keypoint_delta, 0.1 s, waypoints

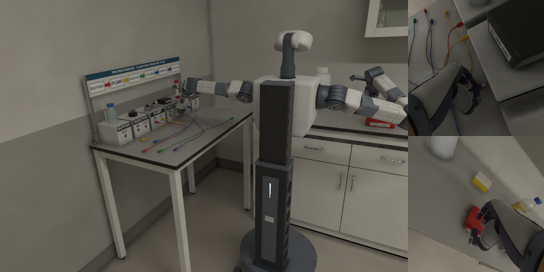R 930 483 1580, 0 100 0, 52 0 86, 13, tips 17 27 106, 17 67 108, 6 43 74, -10 40 66, -22 39 60. L -214 589 1964, -7 92 37, 44 -31 84, 2, tips 17 -35 106, 19 -57 108, 6 -46 62, -10 -43 56, -22 -42 50. Base. Camera 1546, -2 37 93, 100 6 0

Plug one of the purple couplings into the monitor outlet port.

R500500499498499497503499505t500500500i500500500m500500500r500500500l500500500 L488501507495500498500498505t502485492i503515490m500500500r500500500l501500500 B500500500
